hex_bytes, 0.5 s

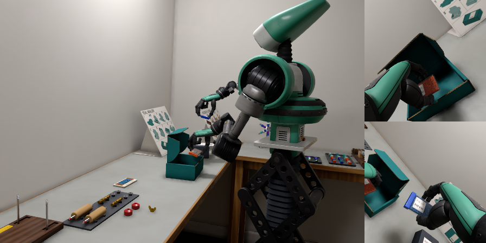R 131 215 1877, -23 97 -3, -97 -23 -12, 42, tips 16 19 124, 23 75 126, 7 75 125, -10 43 56, -22 42 51. L 90 371 1680, -25 97 6, 92 26 -30, 41, tips 15 -16 124, 24 -73 125, 6 -73 125, -10 -43 56, -22 -42 51. Base. Camera 1292, 1 14 99, 100 -5 0

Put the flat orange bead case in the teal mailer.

800800800800800800B7A8008008008008008008008008008008008008008008007EB739B39772803801B8D800800800800800800800800800800800800800800800800800800
